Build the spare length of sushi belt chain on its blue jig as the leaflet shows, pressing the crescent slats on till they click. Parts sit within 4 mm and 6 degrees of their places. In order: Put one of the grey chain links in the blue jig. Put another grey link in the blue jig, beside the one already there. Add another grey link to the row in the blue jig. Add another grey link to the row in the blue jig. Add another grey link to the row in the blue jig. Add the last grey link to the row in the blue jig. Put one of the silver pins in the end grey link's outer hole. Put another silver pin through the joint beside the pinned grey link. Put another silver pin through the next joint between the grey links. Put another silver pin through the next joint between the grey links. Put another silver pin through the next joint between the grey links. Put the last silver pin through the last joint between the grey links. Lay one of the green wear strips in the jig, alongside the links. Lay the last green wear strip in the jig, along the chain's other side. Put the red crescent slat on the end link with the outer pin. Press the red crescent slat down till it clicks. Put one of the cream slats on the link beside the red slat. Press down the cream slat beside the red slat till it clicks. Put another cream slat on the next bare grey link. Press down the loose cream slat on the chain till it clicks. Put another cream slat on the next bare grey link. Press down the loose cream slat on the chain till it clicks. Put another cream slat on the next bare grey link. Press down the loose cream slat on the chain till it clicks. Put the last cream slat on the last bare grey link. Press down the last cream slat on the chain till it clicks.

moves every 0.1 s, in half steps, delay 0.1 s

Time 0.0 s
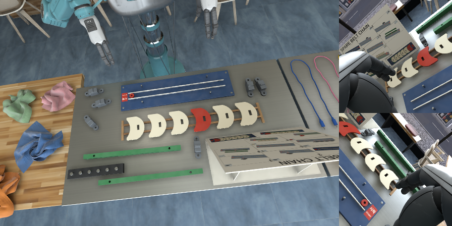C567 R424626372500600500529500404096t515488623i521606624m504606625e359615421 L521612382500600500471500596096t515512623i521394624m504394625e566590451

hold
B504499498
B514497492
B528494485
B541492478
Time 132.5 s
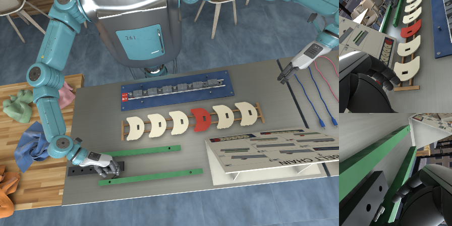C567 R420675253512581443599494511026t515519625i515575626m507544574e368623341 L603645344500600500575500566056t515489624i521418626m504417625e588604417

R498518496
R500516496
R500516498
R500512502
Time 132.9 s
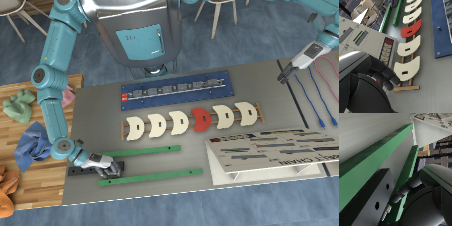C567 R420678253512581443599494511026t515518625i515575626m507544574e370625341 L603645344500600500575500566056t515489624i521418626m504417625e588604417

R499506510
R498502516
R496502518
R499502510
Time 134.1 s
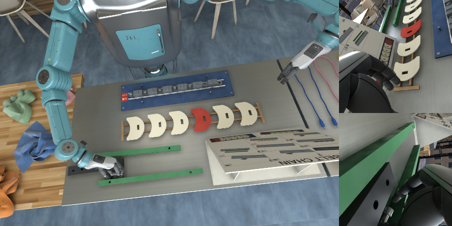C567 R423680252512581443599494511026t515518625i515575626m507544574e374625340 L603645344500600500575500566056t515489624i521418626m504417625e588604417

R516500502
R514500501t500500499
R514502501
R514500501
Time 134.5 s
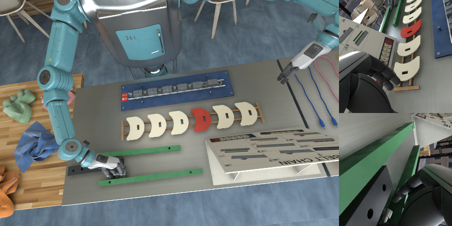C567 R426680252511581443599494511026t515518624i515575626m507544574e375626340 L603645344500600500575500566056t515489624i521418626m504417625e588604417

R516500502
R516500502t500500501
R514500501
R514500501
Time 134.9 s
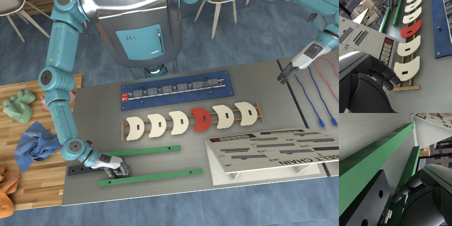C567 R429680252512581443599494511027t515518624i515575626m507544574e376626339 L603645344500600500575500566056t515489624i521418626m504417625e588604417

R514500501t500501500
R510500501
hold
R502500500
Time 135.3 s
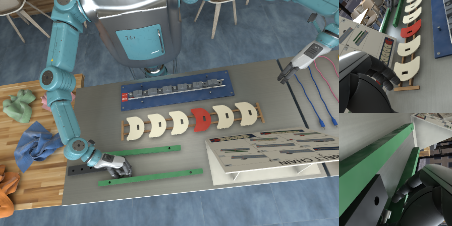C567 R432680253512581443599494511027t515518625i515575626m507544574e377626339 L603645344500600500575500566056t515489624i521418626m504417625e588604417

hold
hold
R506502501
R512502501
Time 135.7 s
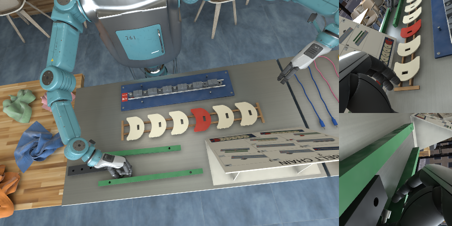C567 R432679253512581443599494511027t515518625i515575626m507544574e377626339 L603645344500600500575500566056t515489624i521418626m504417625e588604417

R514502501
R514500501
R514500501
R514502501t501501500e506494497
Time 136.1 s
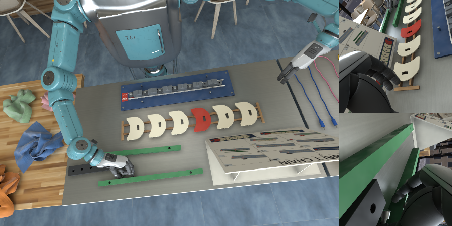C567 R435680253512581443599494511027t514518625i515575626m507544574e379626339 L603645344500600500575500566056t515489624i521418626m504417625e588604417

R514502501
R514502501
R514502501
R514502503500498498500t502501500
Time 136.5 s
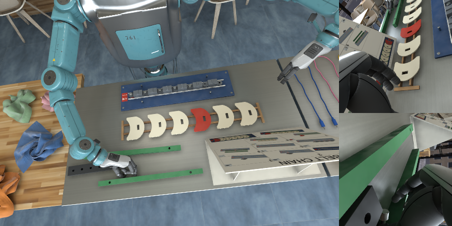C567 R438680253511581443599494511027t514518625i515575626m507544574e380625338 L603645344500600500575500566056t515489624i521418626m504417625e588604417

R510502501
R504502500
hold
Rt503502500
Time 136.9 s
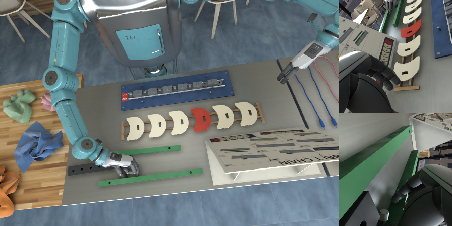C567 R439680253512581443599493512027t514517625i515575626m507544574e381625338 L603645344500600500575500566056t515489624i521418626m504417625e588604417

hold
R502502500t501506500i500495500
R508502503t502511498i501489498m500500499
R512502505t503525494i503475493m500500497
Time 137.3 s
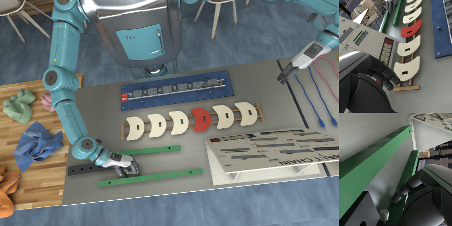C567 R439680253512581443599493512026t514518625i515574626m507544574e381625338 L603645344500600500575500566056t515489624i521418626m504417625e588604417

R512502505t504534488i505467487
R510502505t499494502i498508502m500500501
R512502505502502500500t498485504i498517505
R512504505t499480505i498521505
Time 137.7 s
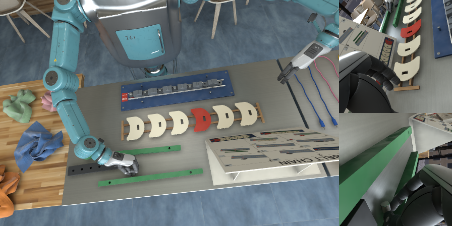C567 R442680255512581443599493512002t515534622i516559623m507544573e381625338 L603645344500600500575500566056t515489624i521418626m504417625e588604417

R512502503t501489502i500507501
R508502503i500500499
Rt503497500i500497499
R500498502
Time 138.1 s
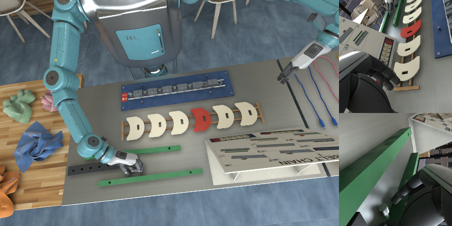C567 R444680255512581443599493511022t513521625i515572626m507544574e382625338 L603645344500600500575500566056t515489624i521418626m504417625e588604417

R496488502t504500500
R492482501500502500500
R492480503498508502500t501503499
R493484505496512504500t499503499
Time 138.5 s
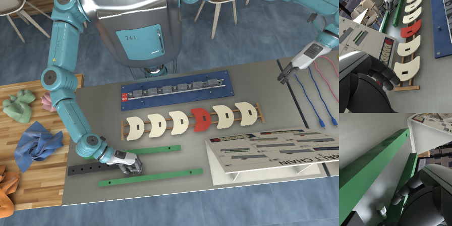C567 R443678256511581443599494510022t516520625i515570625m507544574e378623338 L603645344500600500575500566056t515489624i521418626m504417625e588604417

R497490506495516506500
R499496506495518506500t499501500e482462494
R499498508494518503500
R497498508494518503500
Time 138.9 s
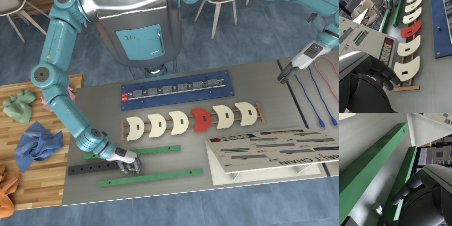C567 R442676257501579439600498498019t515523624i515570625m507544574e374616337 L603645344500600500575500566056t515489624i521418626m504417625e588604417

R499496508494518503500
R501496508496514504500
hold
R498502500500502500500e502494500
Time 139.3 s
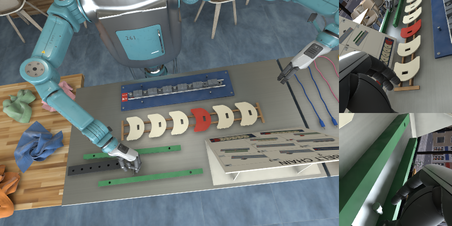C567 R442675258492577436599500488019t515523624i515570625m507544574e374610336 L603645344500600500575500566056t515489624i521418626m504417625e588604417

hold
hold
R502502502500494500500t500502500i500498500
R500502502498488500500t500504500i500496500
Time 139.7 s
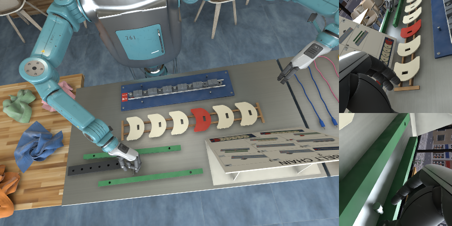C567 R441675258492577436599500488019t515523624i515570625m507544574e374609336 L603645344500600500575500566056t515489624i521418626m504417625e588604417

R498502502496486500500
R496504502496486500500t500504499i501496499
R498506502496486500500t501515496i502486496m500500498
R498506502496486500500t499500500i500499500m499500500
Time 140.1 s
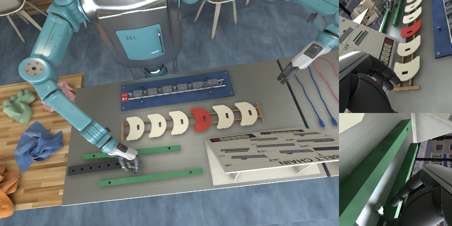C567 R441676259499575434600500498012t516528624i516565624m507544574e372612337 L603645344500600500575500566056t515489624i521418626m504417625e588604417

R498504502496486500500t501508498i501492498m500500499
R498504502496486500500t499493502i498506502m500500502
R500506502494486499500t500503500i500497500m500499500
R498508502494488501500t499494502i499506502m500500501
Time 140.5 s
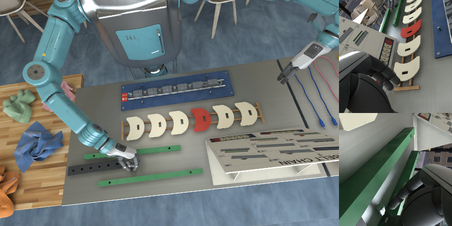C567 R441677259506573432600499508005t516532623i516561624m507544574e370618339 L603645344500600500575500566056t515489624i521418626m504417625e588604417

R498510500496490502500
R498512500496492500500
R500516502
R500516500
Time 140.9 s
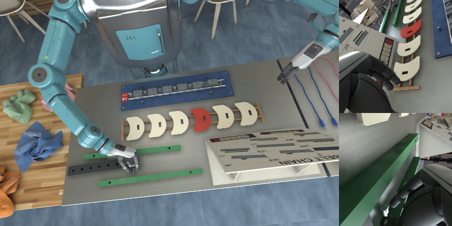C567 R441678259510571430599500515011t515529624i515565625m507544574e370622340 L603645344500600500575500566056t515489624i521418626m504417625e588604417

R502510500
hold
Ri500501500
R500502500t501500500
hold
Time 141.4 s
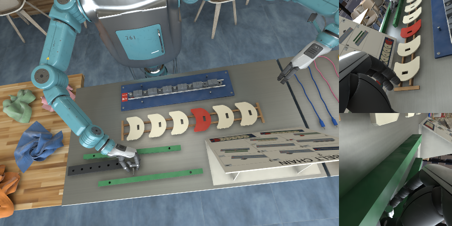C567 R441680259511571430599500515012t514528624i515565625m507544574e370624340 L603645344500600500575500566056t515489624i521418626m504417625e588604417

Rt501506500i500496500
hold
Ri500495500
Rt501506500i501495500
Ri501495500
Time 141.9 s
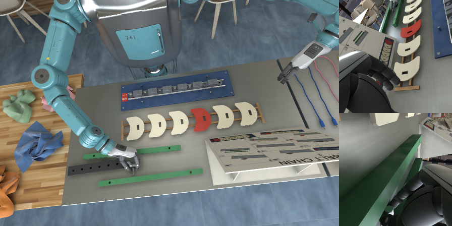C567 R441680259511571430599500515005t515533625i515562626m507544574e370624340 L603645344500600500575500566056t515489624i521418626m504417625e588604417

Rt501505500i501494500
Rt501503499i501496499
Rt501506498i501494498m500500497
R498496500
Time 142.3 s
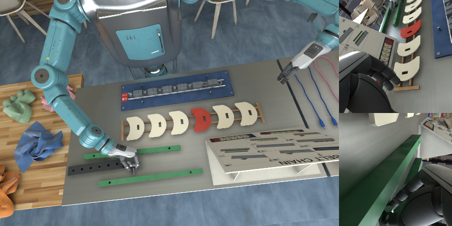C567 R441680259511571430599500515002t515535625i516560626m507544574e370624340 L603645344500600500575500566056t515489624i521418626m504417625e588604417

R498480500t500508498i501491498m500500497e494480495
R500462500t500507498i501492498m500500497e491466493
R502448500t500506498i501493498m500500497e489460493
R513440513505502494500e484456496
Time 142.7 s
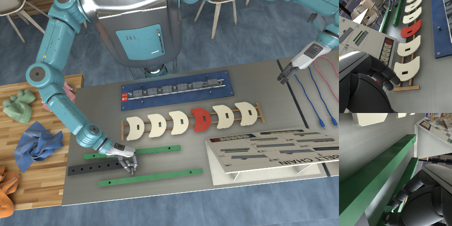C567 R441674259511571430599500515002t514535625i516559626m507544569e368618339 L603645344500600500575500566056t515489624i521418626m504417625e588604417

R529432531512508483500e478446500
R534444541514510479500e482448498
R533470537512510481500
R527490531509510485500
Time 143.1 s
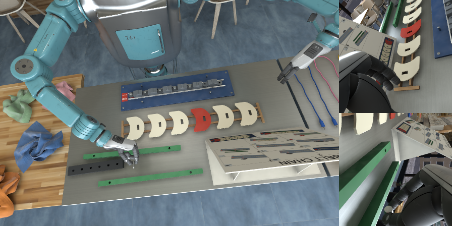C567 R448663266515574435599487508002t514535625i516559626m507544569e365608339 L603645344500600500575500566056t515489624i521418626m504417625e588604417

R525496529509508485500
R525498531511506485500e502484498
R527500533511506485500t502507499
R533500537514510483500
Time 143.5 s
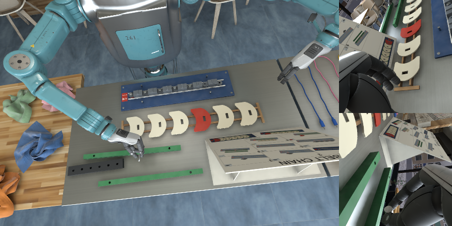C567 R452663272519577439597477502002t514535625i516559626m507544569e366603338 L603645344500600500575500566056t515489624i521418626m504417625e588604417

R545500554520516476500
R554500565523522470500t501507498
R565498575527526466500
R574498583534528463500
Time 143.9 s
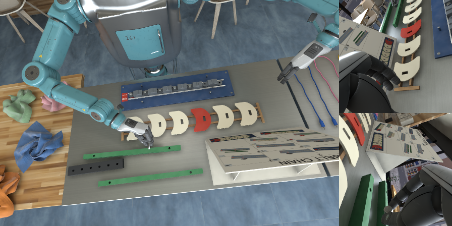C567 R463663284527581448591461486002t515535625i516559626m507544569e363621342 L603645344500600500575500566056t515489624i521418626m504417625e588604417

R580498590536530461500
R580498590538530461500
R580498590540532464500
R580500592541532468500t500508498i501493498m500500499
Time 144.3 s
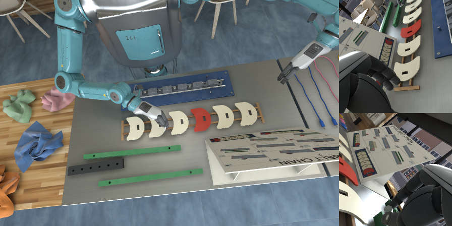C567 R480662304540584464572447455002t515535625i516559626m507544569e373646351 L603645344500600500575500566056t515489624i521418626m504417625e588604417

R580500592541530470500
R582500592543530470500m500500498e600564572
R582500592545530472500t501508498
R581502594547530474500e598532568
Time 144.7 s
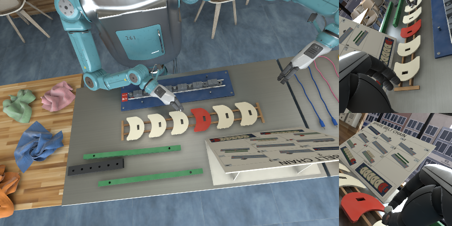C567 R497662323553583481547453425002t514535625i516559626m507544567e392663365 L603645344500600500575500566056t515489624i521418626m504417625e588604417

R579502594546528476500e585508538
R580500592548528478500e575490511
R578504590548526480500e572482505
R569510579544522484500e564482508
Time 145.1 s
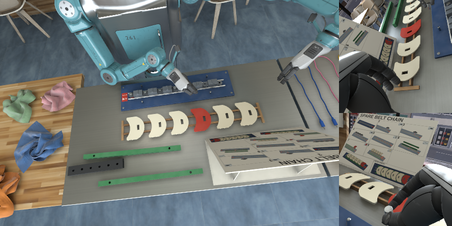C567 R516663346565576498520481404001t515535625i516559626m507544567e415665374 L603645344500600500575500566056t515489624i521418626m504417625e588604417

R542508548527514491500e539488508
R514504517
Rt502507498
Ri501494498
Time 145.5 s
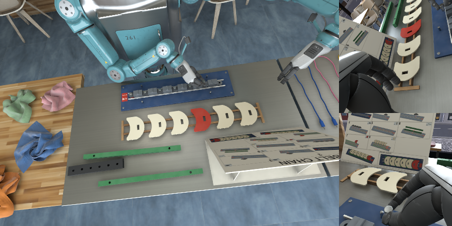C567 R522664353568573503513492401001t515535625i516559626m507544567e420664375 L603645344500600500575500566056t515489624i521418626m504417625e588604417

Rt501506498m500500501
Re497496490
Re493480463
Re490464439
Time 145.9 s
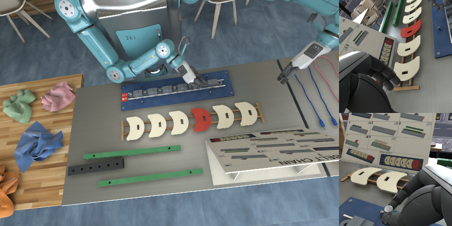C567 R522664353568573503513492401002t515535625i516559626m507544567e419662372 L603645344500600500575500566056t515489624i521418626m504417625e588604417

Re490454431
R500500498e492448433
Re496444437
Re500438440
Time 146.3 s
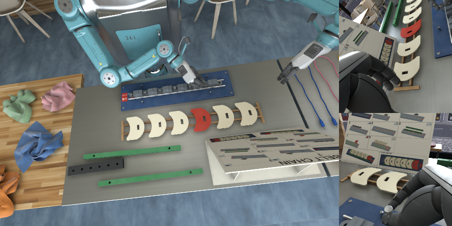C567 R522664352568573503513491401002t515535625i516559626m507544567e418655362 L603645344500600500575500566056t515489624i521418626m504417625e588604417

Re503434446
Re505430450
Re508428457
Re509442469
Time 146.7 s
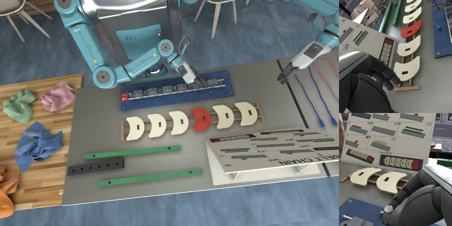C567 R522664352568573503513491401002t515535625i516559626m507544567e418641350 L603645344500600500575500566056t515489624i521418626m504417625e588604417

hold
hold
hold
hold
R505506507504500498500
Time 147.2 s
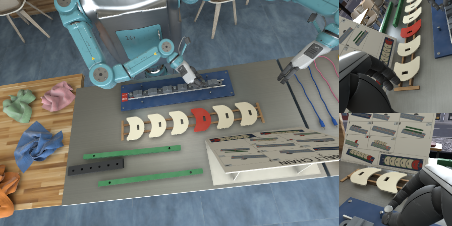C567 R522664352568573503514492401002t515535625i516559626m507544567e419634346 L603645344500600500575500566056t515489624i521418626m504417625e588604417

R511514515509500495500e500526516
R512518517511500493500e500536522
R512518517511500493500e500536522
R509520513e500532520
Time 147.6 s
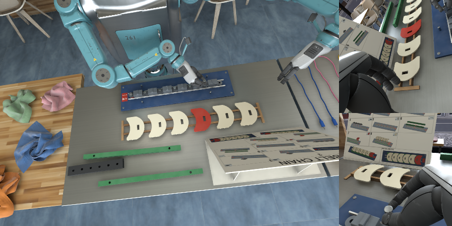C567 R524666355571570508513497401002t515535625i516559626m507544567e419640350 L603645344500600500575500566056t515489624i521418626m504417625e588604417

R505520507504500498500e498528516
R502512502
hold
hold
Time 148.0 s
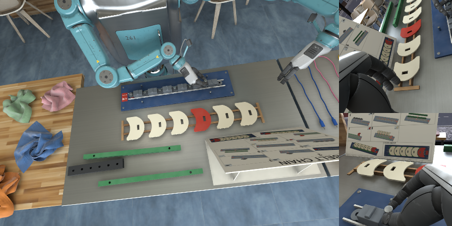C567 R525670357572569510513500401002t515535625i516559626m507544567e419644352 L603645344500600500575500566056t515489624i521418626m504417625e588604417

hold
R500504502
R500510502498500500500e497516512
R500512502e494524518
R500512500e495522516
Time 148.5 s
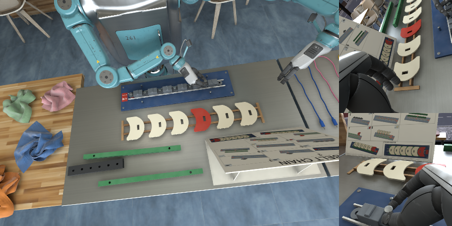C567 R525670357572569509514499401002t515535625i516559626m507544567e419645353 L603645344500600500575500566056t515489624i521418626m504417625e588604417

R500510498e497518514
R500508498e495518514
R500506498e497516514
R500506498e497514512
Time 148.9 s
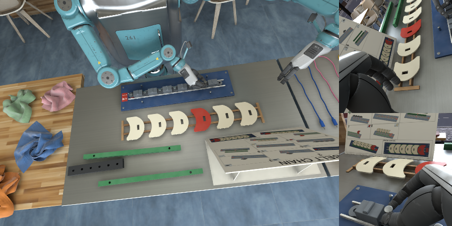C567 R525673357572569509513499401002t515535625i516559626m507544567e418650357 L603645344500600500575500566056t515489624i521418626m504417625e588604417

R500506498e497510508
R498508500
R498508500
R500508502
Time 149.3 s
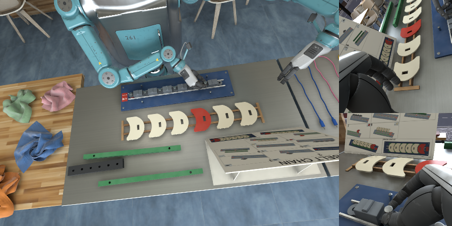C567 R525674357572569509513499401002t515535625i516559626m507544567e418651358 L603645344500600500575500566056t515489624i521418626m504417625e588604417

hold
R500502500
hold
hold
Rt500503499i500497499
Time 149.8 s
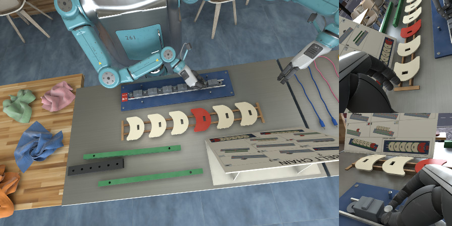C567 R525675357572569509513499401002t516535625i516559626m507544567e417652358 L603645344500600500575500566056t515489624i521418626m504417625e588604417

Rt499500500i500500501
Rt500499500i500501500
Rt500498500i500501500
Rt500498500i500502499
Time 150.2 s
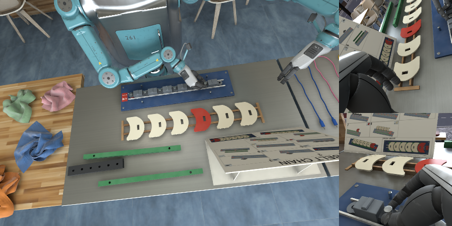C567 R525675357572569509513499401004t516534625i516560626m507544568e417652358 L603645344500600500575500566056t515489624i521418626m504417625e588604417

Rt500497500i500503500
Rt499491499i499509499m500500502
Rt499487499i499510499m500499504
Rt499491500i499507500
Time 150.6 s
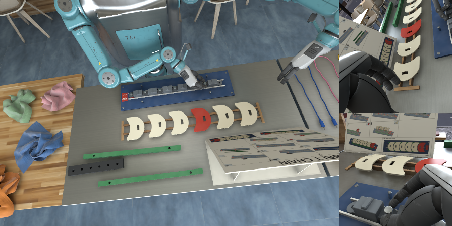C567 R525675357572569509513499401012t515528624i515566625m507544569e417652358 L603645344500600500575500566056t515489624i521418626m504417625e588604417

Rt500497500m499499504
R500490500t500501500m499500504
R500472500i500499500m499500504
R502456500m500501502
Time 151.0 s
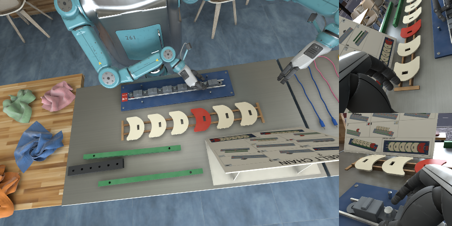C567 R525673357572569509513499401020t515523624i515572626m506543573e418651358 L603645344500600500575500566056t515489624i521418626m504417625e588604417

R502450500e511480487
R500460500e509482487
R500480502
hold
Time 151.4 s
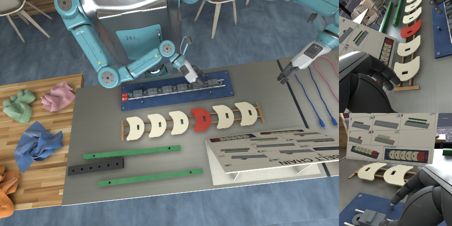C567 R525665357572569509513499401019t515523624i515571626m506543574e419648356 L603645344500600500575500566056t515489624i521418626m504417625e588604417

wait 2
Rt500499500i500501500
Rt500492502i501510502m499501512
Rt500479502i501522501m499513533
Rt500471500i504528499m498544547
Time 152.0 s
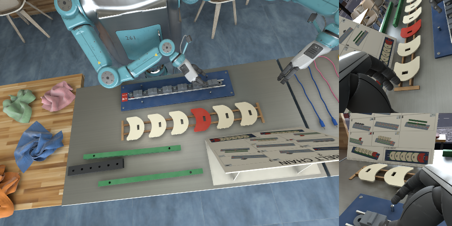C567 R525664357572569509513499401027t515518625i515578627m506543582e419648356 L603645344500600500575500566056t515489624i521418626m504417625e588604417

Rt500474497i508523497m500557536
Ri507513497m501542516
Rm502525501
Rm501511499
